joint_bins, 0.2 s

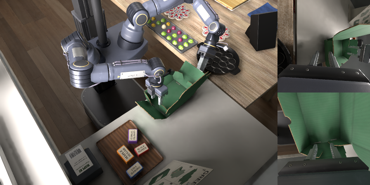R joints 10 64 58 90 -74 78 -24, 501 -15 68, 10 0 -100, 99 3 10, 44. L joints 73 62 81 94 -45 59 10, 509 282 94, 29 -63 -72, -7 -76 64, 32. Torso joints 430. Base. Camera 957 -467 1034, -46 34 -82, 61 79 -1

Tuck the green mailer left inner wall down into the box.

128 131 130 126 125 130 127 63 128 127 128 130 128 126 131 86 128 128 128 128
